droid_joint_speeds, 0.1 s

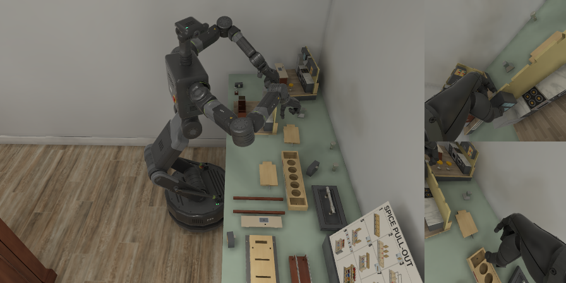R joints 117 79 -107 118 79 -63 33, 440 -334 1072, 0 0 -100, 98 18 0, 34, tips 15 13 124, 15 80 125, 6 44 75, -10 40 66, -22 39 60. L joints 109 19 -115 98 66 -58 64, 521 24 997, 5 17 -98, -92 39 2, 20, tips 16 -23 124, 15 -70 125, 7 -45 63, -10 -42 56, -22 -42 51. Torso joints 325. Base. Camera -299 -1438 2124, 20 69 -69, 95 -31 -3

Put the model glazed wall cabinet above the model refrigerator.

[0.00, 0.00, 0.00, 0.00, 0.00, 0.00, 0.01, 0.65, 0.000, 0.000, 0.000, 0.000, 0.000, 0.000, 0.000, 0.000, 0.000, 0.000, 0.000, 0.000, 0.000, 0.000, 0.000, 0.01, -0.18, -0.10, 0.02, -0.19, -0.22, 0.12, 0.96, 0.000, 0.000, 0.000, 0.000, 0.000, 0.000, 0.000, 0.000, 0.000, 0.000, 0.000, 0.000, 0.000, 0.000, 0.000, 0.000, 0.000, 0.000, 0.00]
